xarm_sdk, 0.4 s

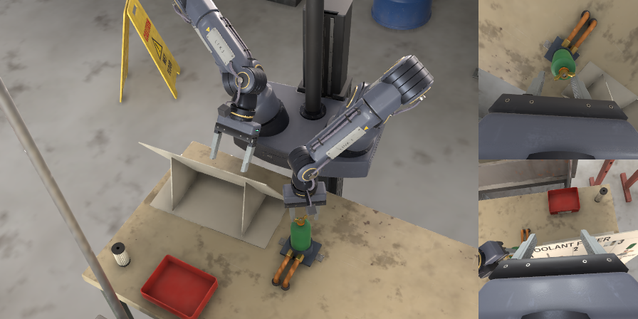R 412 -94 1140, 61 -9 -79, -15 -99 0, 89. L 410 119 985, 0 0 -100, 42 -91 0, 53. Base. Camera 1262 407 2247, -58 -32 -75, -39 92 -9
right.set_servo_cartesian([411.9, -93.8, 1140.4, -179.9, -37.9, -8.5])
right.set_gripper_position(689)
left.set_servo_cartesian([409.7, 119.4, 984.6, -179.7, 0.1, 24.8])
left.set_gripper_position(408)
base.move(0.0, 0.0, 0.0)

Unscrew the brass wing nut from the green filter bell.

right.set_servo_cartesian([412.0, -93.7, 1140.4, -179.9, -37.9, -8.5])
left.set_servo_cartesian([434.0, 148.4, 985.0, -179.9, -0.1, 24.9])
left.set_gripper_position(410)
base.move(0.2, 0.1, 0.0)
